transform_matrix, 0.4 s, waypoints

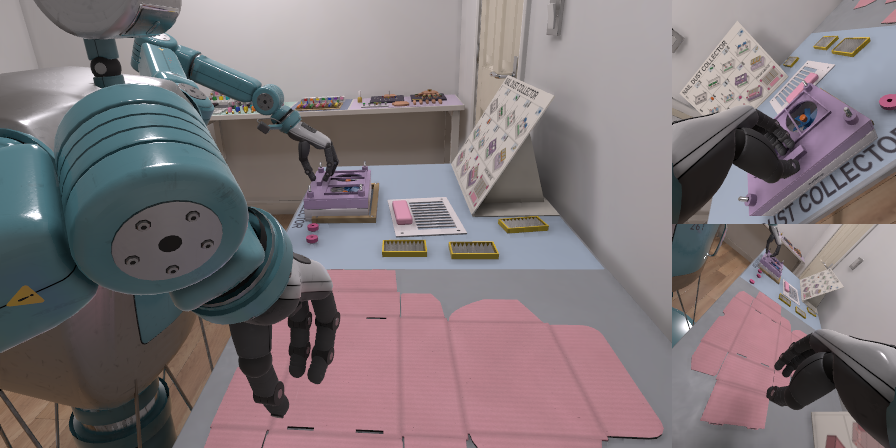R 432 -334 166, 0 0 -100, 34 94 0, 26, tips 15 26 124, 24 67 126, 6 67 125. L 323 501 78, 4 1 -100, -100 -2 -4, 17, tips 15 -31 124, 24 -63 125, 6 -63 125. Base. Camera 514 -613 418, -13 91 -39, 99 11 -6
right matrix: -0.939 0.344 -0.002 0.432 0.344 0.939 0.001 -0.334 0.002 0.000 -1.000 0.166; gripper: 0.026; thumb: 0.015 0.026 0.124; index: 0.024 0.067 0.126; middle: 0.006 0.067 0.125
left matrix: 0.021 -0.999 0.038 0.323 -1.000 -0.021 0.008 0.501 -0.007 -0.038 -0.999 0.078; gripper: 0.017; thumb: 0.015 -0.031 0.124; index: 0.024 -0.063 0.125; middle: 0.006 -0.063 0.125
base: 0.000 0.000 0.000

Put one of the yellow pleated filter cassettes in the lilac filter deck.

right matrix: -0.939 0.344 -0.001 0.432 0.344 0.939 0.001 -0.334 0.001 0.000 -1.000 0.166; index: 0.024 0.068 0.126
left matrix: 0.013 -0.999 0.032 0.356 -1.000 -0.012 0.003 0.473 -0.003 -0.032 -0.999 0.126; gripper: 0.049; thumb: 0.015 -0.013 0.124; index: 0.024 -0.080 0.125; middle: 0.006 -0.080 0.125
